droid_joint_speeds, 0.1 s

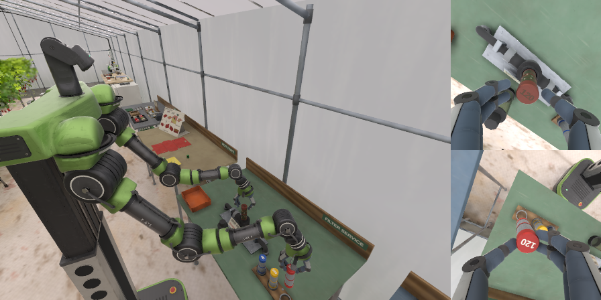R joints 18 29 79 -16 -76 -153, 647 -435 255, -5 5 -100, -70 72 7, 26, tips 0 -21 144, 12 23 146, -12 22 146. L joints -18 30 66 18 -64 150, 656 3 185, -5 5 -100, 70 -71 -7, 50, tips 0 34 145, 12 -32 146, -12 -33 146. Torso joints 822. Base. Camera 250 -787 1051, 31 82 -49, 93 -37 -3

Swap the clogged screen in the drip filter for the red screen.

[0.00, 0.00, 0.00, 0.00, 0.00, 0.00, 0.91, 0.000, 0.000, 0.000, 0.000, 0.000, 0.000, 0.000, 0.000, 0.000, 0.00, 0.00, -0.02, 0.00, 0.01, -0.01, 0.58, 0.000, 0.000, 0.000, 0.000, 0.000, 0.000, 0.000, 0.000, 0.000, 0.000, 0.000, 0.000, 0.00]
